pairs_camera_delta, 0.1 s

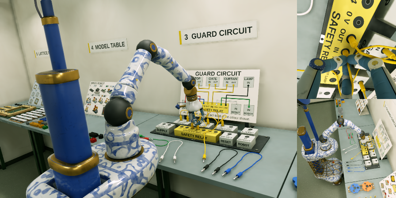R 277 137 1401, 24 91 34, 70 -41 58, 1, tips 0 -6 144, 8 5 144, -8 5 144. Base. Camera 1322, -12 -96 -24

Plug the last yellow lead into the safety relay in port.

position x=-1 y=+7 z=+1 rotation rx=-0.5 ry=-0.2 rz=+0.5 grip=-1 thumb thumb_x=+0 thumb_y=+8 thumb_z=-4 index index_x=-13 index_y=-8 index_z=-8 middle middle_x=+14 middle_y=-9 middle_z=-8
